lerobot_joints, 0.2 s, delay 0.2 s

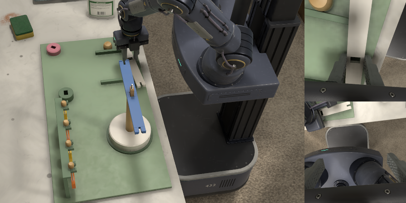R joints -46 -3 -1 105 -14 93 46, 263 -105 331, 0 0 -100, 0 -100 0, 110. L joints -14 41 20 117 -45 45 -12, 353 33 41, 0 0 -100, -99 -15 1, 29. Torso joints 455. Camera 556 1132 1216, -16 -60 -78, -98 18 7
{"right_j1.pos": -46.2, "right_j2.pos": -3.2, "right_j3.pos": -0.9, "right_j4.pos": 104.7, "right_j5.pos": -14.0, "right_j6.pos": 93.0, "right_j7.pos": 46.3, "right_grip.pos": 100, "left_j1.pos": -13.6, "left_j2.pos": 40.8, "left_j3.pos": 20.3, "left_j4.pos": 117.1, "left_j5.pos": -45.0, "left_j6.pos": 45.0, "left_j7.pos": -12.4, "left_grip.pos": 27, "t1.pos": 455.3}

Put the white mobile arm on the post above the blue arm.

{"right_j1.pos": -46.2, "right_j2.pos": -3.2, "right_j3.pos": -0.9, "right_j4.pos": 104.7, "right_j5.pos": -14.0, "right_j6.pos": 93.1, "right_j7.pos": 46.3, "right_grip.pos": 100, "left_j1.pos": -12.9, "left_j2.pos": 38.0, "left_j3.pos": 21.5, "left_j4.pos": 116.9, "left_j5.pos": -42.5, "left_j6.pos": 47.4, "left_j7.pos": -13.2, "left_grip.pos": 0, "t1.pos": 455.3}
